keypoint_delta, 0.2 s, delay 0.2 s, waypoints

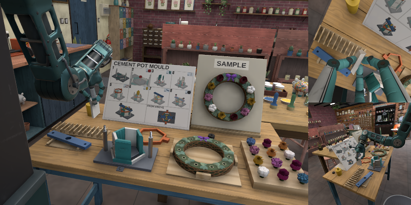R -241 348 885, 5 96 27, 98 1 -22, 12, tips 0 -17 153, 11 6 151, -11 7 150. Base. Camera 520, 1 37 93, 100 -4 0

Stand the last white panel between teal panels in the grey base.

R600464399523500499495501495t500515492i490489494m509492495
